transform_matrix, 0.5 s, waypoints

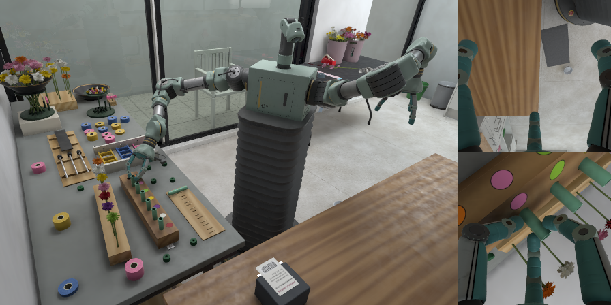R 575 -438 88, 80 5 -60, 59 13 79, 22, tips 0 -25 147, 19 9 148, -9 4 145. L 47 502 406, 0 0 -100, 0 -100 0, 142, tips 0 82 147, 71 -41 147, -71 -41 147. Base. Camera 1363 370 858, -78 -36 -51, -44 90 4
right matrix: -0.120 0.593 0.796 0.575 0.990 0.130 0.053 -0.438 -0.072 0.795 -0.603 0.088; gripper: 0.022; thumb: 0.000 -0.025 0.147; index: 0.019 0.009 0.148; middle: -0.009 0.004 0.145
left matrix: 1.000 0.000 -0.002 0.047 0.000 -1.000 -0.001 0.502 -0.002 0.001 -1.000 0.406; gripper: 0.142; thumb: 0.000 0.082 0.147; index: 0.071 -0.041 0.147; middle: -0.071 -0.041 0.147
base: 0.000 0.000 0.000

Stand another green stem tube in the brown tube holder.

right matrix: -0.137 0.589 0.797 0.567 0.987 0.149 0.060 -0.438 -0.083 0.795 -0.601 0.109; gripper: 0.027; thumb: 0.000 -0.028 0.147; index: 0.022 0.010 0.148; middle: -0.012 0.006 0.145
left matrix: 1.000 0.000 -0.002 0.048 0.000 -1.000 -0.001 0.502 -0.002 0.001 -1.000 0.406
